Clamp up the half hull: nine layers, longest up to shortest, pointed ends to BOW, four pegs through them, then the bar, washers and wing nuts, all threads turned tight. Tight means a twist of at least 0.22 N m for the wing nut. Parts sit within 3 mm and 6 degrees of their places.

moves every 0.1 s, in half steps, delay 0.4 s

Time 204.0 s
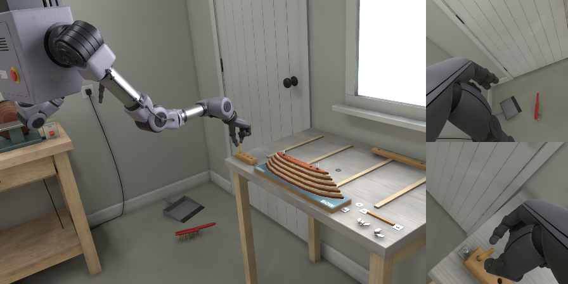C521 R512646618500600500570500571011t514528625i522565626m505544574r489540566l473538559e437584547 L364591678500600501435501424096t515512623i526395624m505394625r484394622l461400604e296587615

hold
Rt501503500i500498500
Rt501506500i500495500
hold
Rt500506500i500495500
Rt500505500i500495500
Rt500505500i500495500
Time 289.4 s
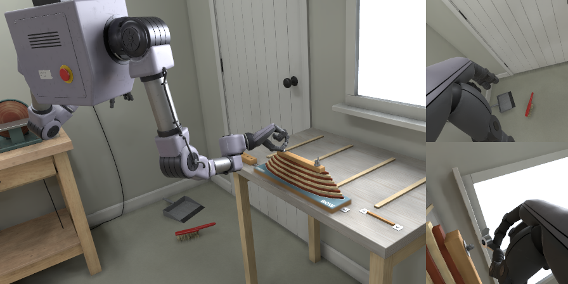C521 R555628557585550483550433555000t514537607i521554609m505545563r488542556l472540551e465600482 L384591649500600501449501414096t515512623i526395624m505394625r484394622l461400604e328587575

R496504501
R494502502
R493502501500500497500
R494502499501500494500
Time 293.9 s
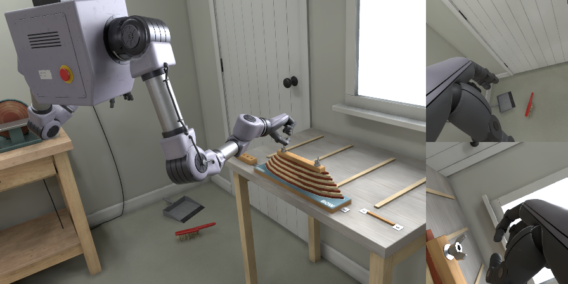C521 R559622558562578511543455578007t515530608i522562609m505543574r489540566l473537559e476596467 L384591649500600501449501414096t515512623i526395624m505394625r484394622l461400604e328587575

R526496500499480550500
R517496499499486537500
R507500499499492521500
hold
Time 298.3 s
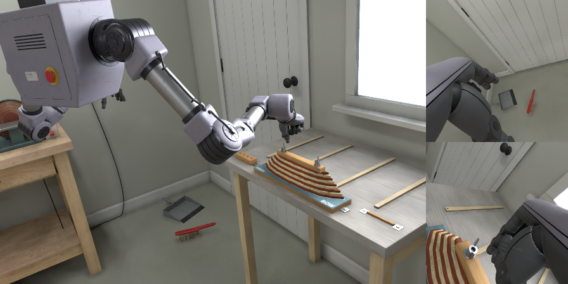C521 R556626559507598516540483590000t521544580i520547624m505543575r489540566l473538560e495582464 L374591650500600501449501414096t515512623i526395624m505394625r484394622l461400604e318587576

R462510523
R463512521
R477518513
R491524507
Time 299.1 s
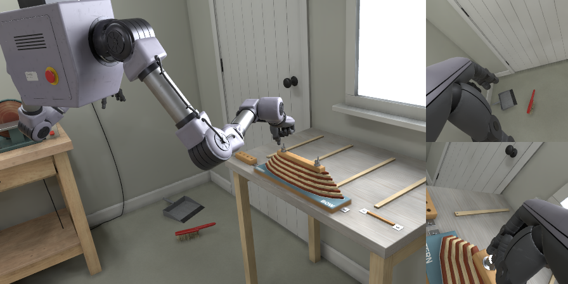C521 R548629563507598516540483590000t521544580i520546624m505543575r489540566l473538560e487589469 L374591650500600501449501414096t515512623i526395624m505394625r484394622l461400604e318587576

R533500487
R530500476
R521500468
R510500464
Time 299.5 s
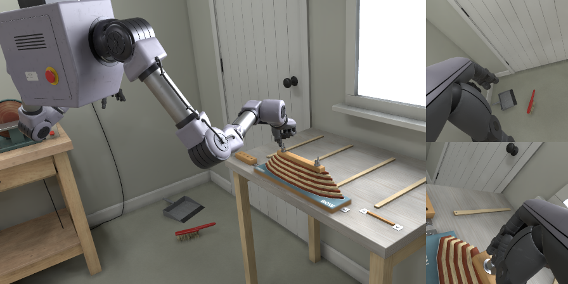C521 R552631566507598516540483590000t521544580i520546624m505543575r489540566l473538560e489588473 L374591650500600501449501414096t515512623i526395624m505394625r484394622l461400604e318587576

R494500467
R480502472
R470502485i500498499
R466502496i500497499
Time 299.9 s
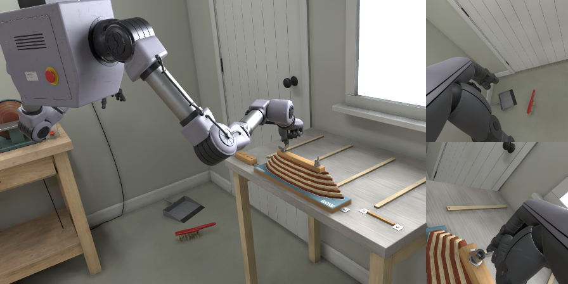C521 R557631561507598516540483590000t521544580i521548625m505543575r489540566l473538560e493585468 L374591650500600501449501414096t515512623i526395624m505394625r484394622l461400604e318587576

R466502512
R469502525
R478502533
R489500537
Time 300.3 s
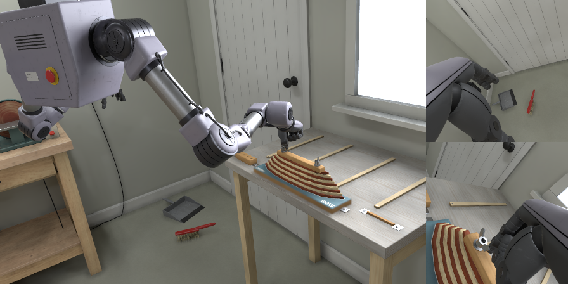C521 R553631557508598516540483590000t521544580i520548625m505543575r489540566l473538560e491585463 L375591650500600501449501414096t515512623i526395624m505394625r484394622l461400604e318587576

R506498533
R520498528i500503501
R530498515
R537498501i500504501
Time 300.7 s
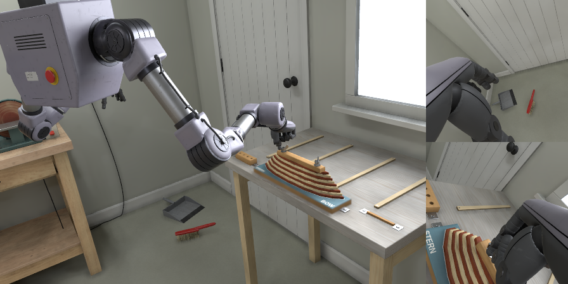C521 R548631562507598516540483590000t521544580i520544623m505543575r489540566l473538560e487589468 L374591649500600501449501414096t515512623i526395624m505394625r484394622l461400604e318587576

R536500484
R531500475i500504501
R519500467i500504501
R507500464i500504502
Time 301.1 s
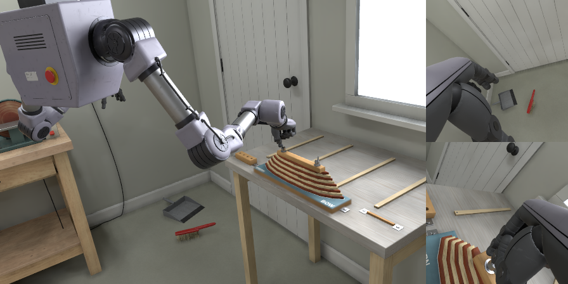C521 R552631566507599516540483590000t521544580i520544624m505543575r489540566l473538560e489588473 L374591650500600501449501414096t515512623i526395624m505394625r484394622l461400604e318587576

R492500468i500504501
R480502475i500501500
R470502488i500496499
R464502500
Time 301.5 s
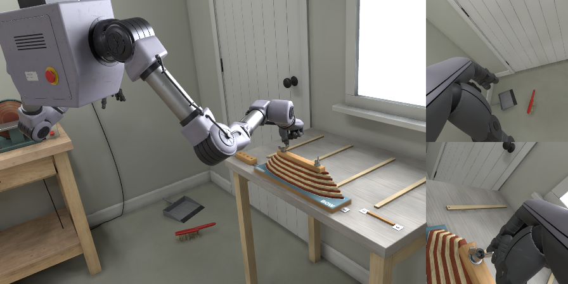C521 R557631561507598516540483590000t521544580i520547625m505543575r489540566l473538560e493585468 L375591650500600501449501414096t515512623i526395624m505394625r484394622l461400604e318587576

R464502516i500495498
R468502528i500498499
R476502534i500498499
R490502536
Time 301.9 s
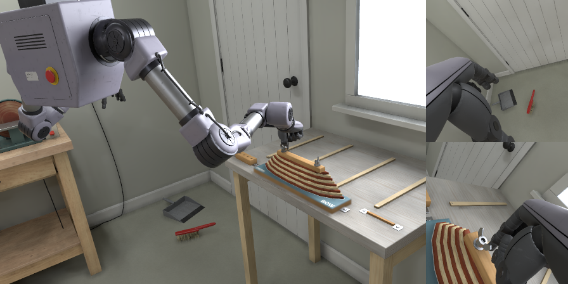C521 R553631557508598516540483590000t521544580i521552626m505543575r489540566l473538560e491585463 L375591650500600501449501414096t515512623i526395624m505394625r484394622l461400604e318587576

R509500534
R523498525i500502501
R532498511i500502501
R536500497
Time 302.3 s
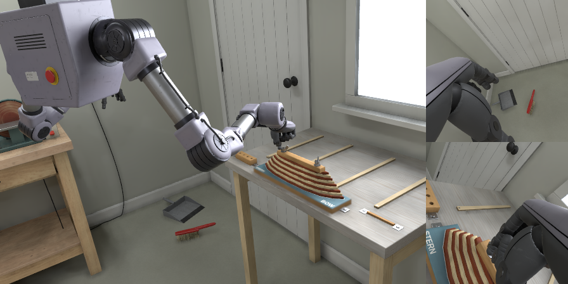C521 R548631562507598516540483590000t521544580i520544623m505543575r489540566l473538560e487589468 L374591649500600501449501414096t515512623i526395624m505394625r484394622l461400604e318587576

R533500484
R529500475
R518500465
R506500462i500500501
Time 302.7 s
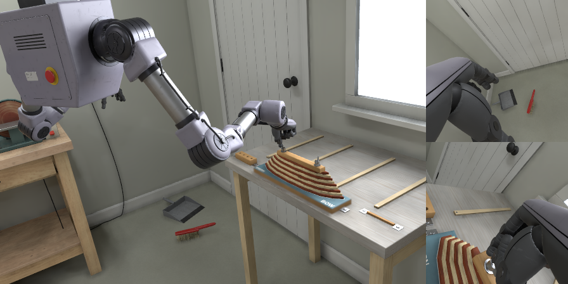C521 R552632566507598516540483590000t521544580i520544623m505543575r489540566l473538560e490588473 L374591650500600501449501414096t515512623i526395624m505394625r484394622l461400604e318587576

R489502467i500500501
R477502477
R467502491i500498499
R464502503i499493498
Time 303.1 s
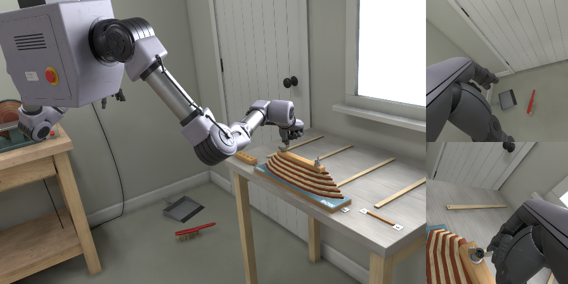C521 R557631561507598516540482590000t521544580i521549625m505543575r489540566l473538560e493585468 L375591650500600501449501414096t515512623i526395624m505394625r484394622l461400604e318587576

R465502517i500495498
R471502528
R479502535
R493500536i500503501
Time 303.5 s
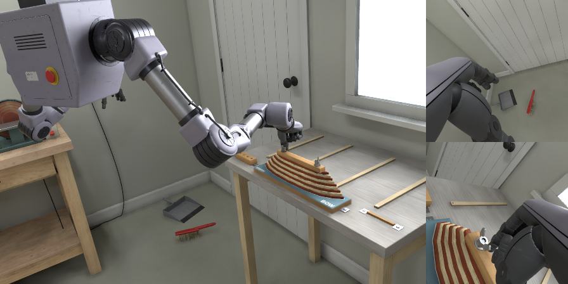C521 R553631557508598516540483590000t521544580i521551626m505543575r489540566l473538560e490585463 L375591650500600501449501414096t515512623i526395624m505394625r484394622l461400604e318587576

R511500533i500505502
R524498524
R533498509i500504502
R537500496
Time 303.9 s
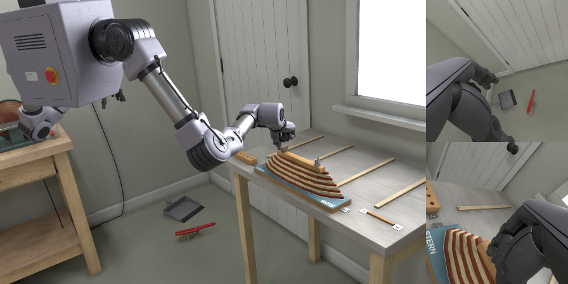C521 R548632562507598516540483590000t521544580i520543622m505543575r489540566l473538560e487589469 L374591649500600501449501414096t515512623i526395624m505394625r484394622l461400604e318587576

R535500483
R527500473i500499500
R515500465i500498499
R501502463i500496498
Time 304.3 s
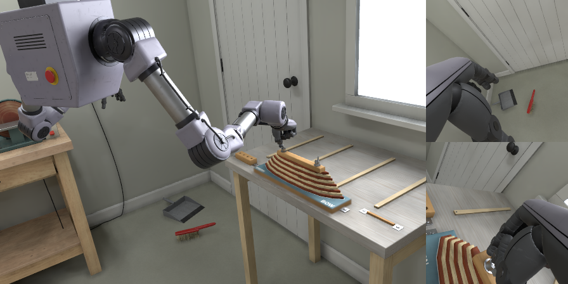C521 R552632566507599516540483590000t521544580i520545623m505543575r489540566l473538560e490588473 L374591650500600501449501414096t515512623i526395624m505394625r484394622l461400604e318587576

R488502469i500494497
R475502479i500496498
R467500493i499491496
R464500506i500496498
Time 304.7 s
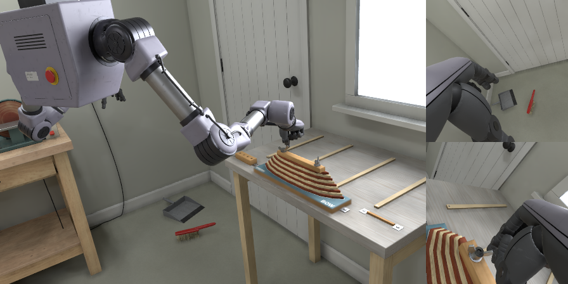C521 R557632561507598516540482590000t521544580i521548625m505543575r489540566l473538560e493585467 L374591650500600501449501414096t515512623i526395624m505394625r484394622l461400604e318587576

R467500519i499491496
R474502528
R486502534i500496498
R499500534i500499500
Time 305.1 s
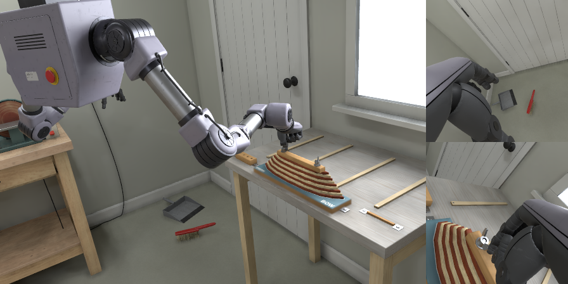C521 R552632557507598516540483590000t521544580i520544623m505543575r489540566l473538560e490585463 L375591650500600501449501414096t515512623i526395624m505394625r484394622l461400604e318587576

R514500527
R525500519
R522500508i500501500
hold
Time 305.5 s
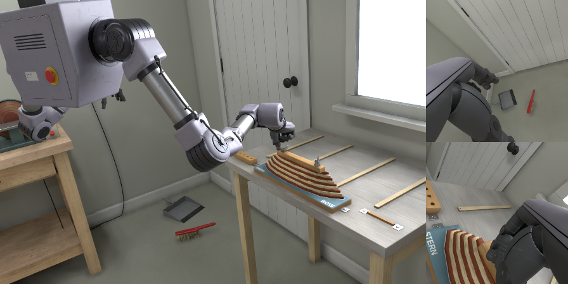C521 R548632563507598516540483590000t521544580i519535618m505543575r489540566l473538560e486589469 L374591650500600501449501414096t515512623i526395624m505394625r484394622l461400604e318587576

Ri500501501
Ri500503502
hold
R506498498500510500500i500502501
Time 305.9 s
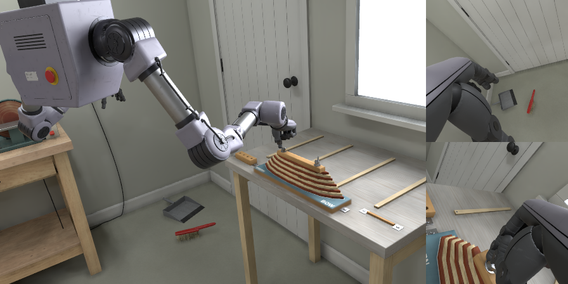C521 R551632566507598516540483590000t521544580i519536619m505543575r489540566l473538560e488589473 L374591650500600501449501414096t515512623i526395624m505394625r484394622l461400604e318587576

R510500497500524500500i500503501
R512500496500534500500i500503502
R511500494499538498500i500503502
R512500493499540498500i500504502
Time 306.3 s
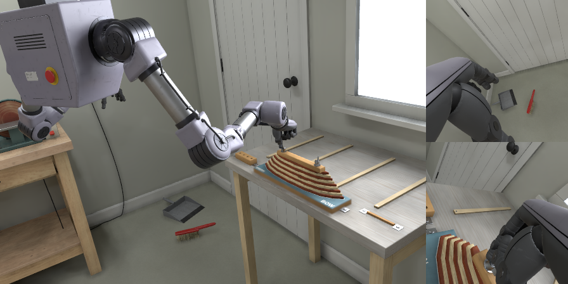C521 R551632566507599516540483590000t521544580i520537619m505543575r489540566l473538560e487589473 L374591650500600501449501414096t515512623i526395624m505394625r484394622l461400604e318587576

R512500493499540498500i500502500
R514500492499540498500i500503501
R513500490499540498500i500505502
R513500487499542498500
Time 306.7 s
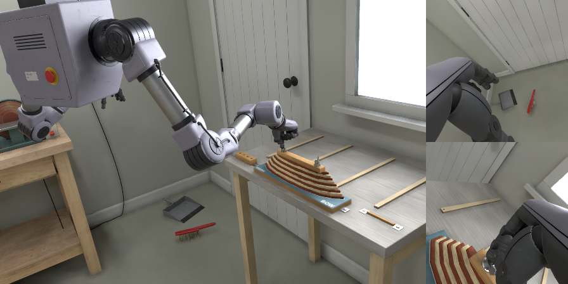C521 R552632565510599514561483577000t521544580i520538621m505543575r489540566l473538560e482593477 L374591650500600501449501414096t515512623i526395624m505394625r484394622l461400604e318587576

R512500486499542498500
R512500483496542498500
R512500483496540498500i500504502
R511500481496542498500i500503502
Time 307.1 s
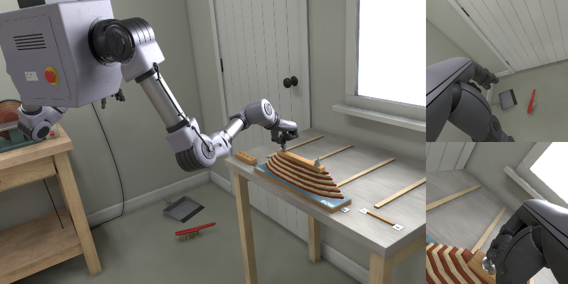C521 R553632565514598511580483557000t521544580i520539620m505543575r489540566l473538560e476596483 L374591650500600501449501414096t515512623i526395624m505394625r484394622l461400604e318587576

R508500478497540500500
R507500477497540500500i500503501
R506502475496540501500i500503501
R503502475494542499500
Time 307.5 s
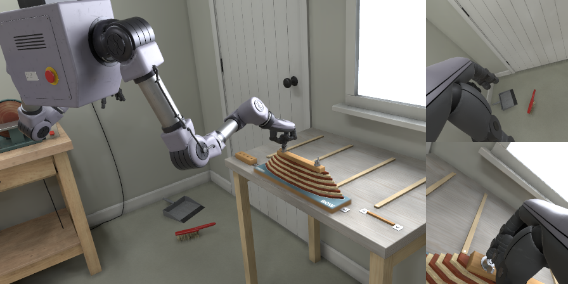C521 R554632564516598507593482531000t521544580i520539620m505543575r489540566l473538560e471597490 L374591650500600501449501414096t515512623i526395624m505394625r484394622l461400604e318587576

R502502473494542499500
R500502472494542499500
R498502471496542501500i500501500
R496502470496542501500i500500501
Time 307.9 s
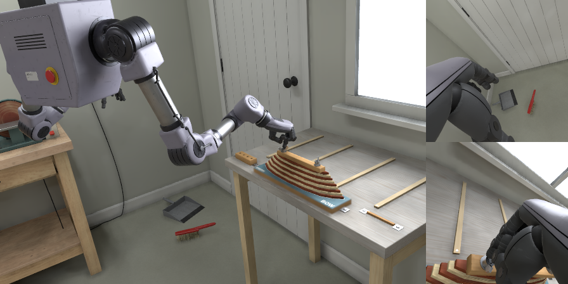C521 R554632563517599503598483503000t521544580i520540621m505543575r489540566l473538560e469597498 L374590650500600501449501414096t515512623i526395624m505394625r484394622l461400604e318587576

R495504471496542501500i500499500
R492504471493542501500i500498499
R489504470493542501500i500497498
R501502492500486500500
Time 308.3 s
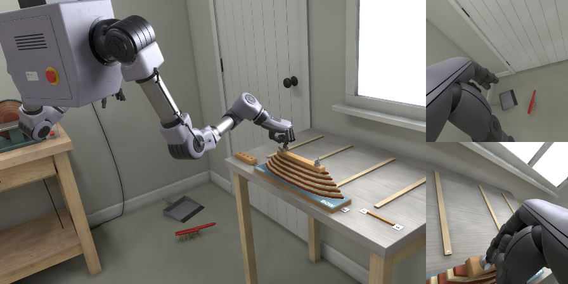C521 R554632562517599498595483474000t521544580i520542622m505543575r489540566l473538560e469596506 L374590651500600501449501414096t515512623i526395624m505394625r484394622l461400604e318587576

Ri500498498
Ri500499499
Ri500499499
Ri500501501
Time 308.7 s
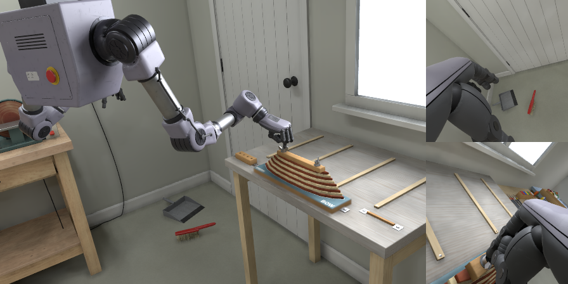C521 R553632561516598494585483451000t521543581i520541622m505543575r489540566l473538560e470594511 L375590651500600501449501414096t515512623i526395624m505394625r484394622l461400604e318587576

hold
R498492497
R500472503i500502500
R507462502498486501500i500502500
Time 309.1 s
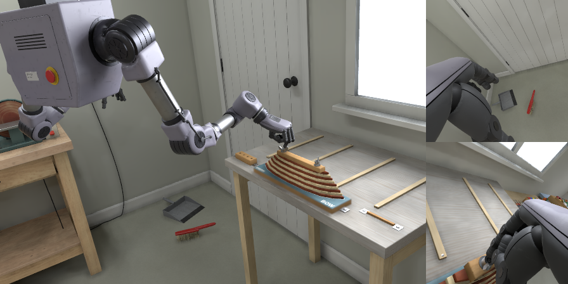C521 R554631561517598497591483463000t521544580i520541622m505543575r489540566l473538560e470595509 L375591650500600501449501414096t515512623i526395624m505394625r484394622l461400604e318587576

R513468494498462501500
R519484482498444501500i500504502
R524492479498436501500
R525494480500434500500i500502501
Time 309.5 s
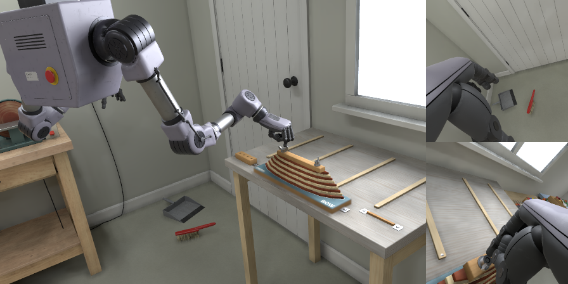C521 R554628561517599497592483464000t521544580i520544623m505543575r489540566l473538560e470594509 L374591650500600501449501414096t515512623i526395624m505394625r484394622l461400604e318587576

R525492480500434500500i500502501
R524494479500434500500
R525494480500434500500
R525494480500434500500
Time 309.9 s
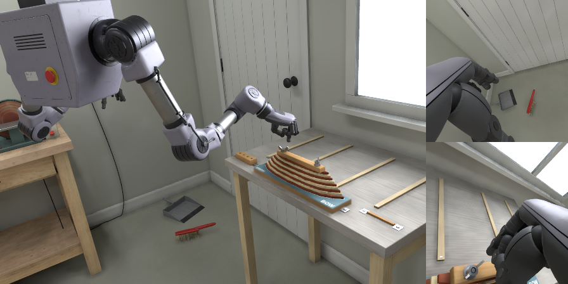C521 R558625559516599502599484503000t521544580i520546624m505543575r489540566l473538560e475596492 L374591650500600501449501414096t515512623i526395624m505394625r484394622l461400604e318587576

R525494480500434500500
R523494481500440500500
R520494484500452500500
R513498490501470502500
